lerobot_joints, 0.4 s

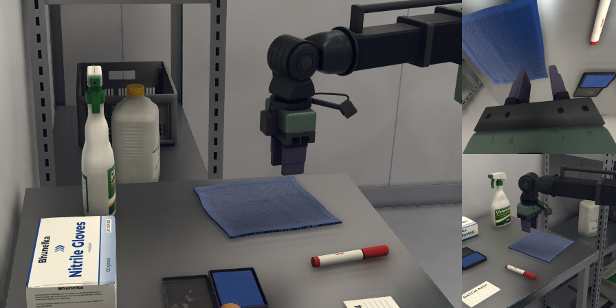R joints -22 84 140 0 -90 13, 628 232 1026, 0 0 -100, -16 99 0, 36. Torso joints 739. Camera 956 1414 1519, -18 -91 -37, -98 18 3
{"j1.pos": -21.8, "j2.pos": 83.8, "j3.pos": 139.6, "j4.pos": 0.2, "j5.pos": -90.0, "j6.pos": 12.9, "grip.pos": 38, "t1.pos": 738.5}

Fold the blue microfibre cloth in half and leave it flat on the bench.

{"j1.pos": -21.8, "j2.pos": 83.8, "j3.pos": 139.6, "j4.pos": 0.2, "j5.pos": -90.0, "j6.pos": 12.9, "grip.pos": 38, "t1.pos": 690.7}
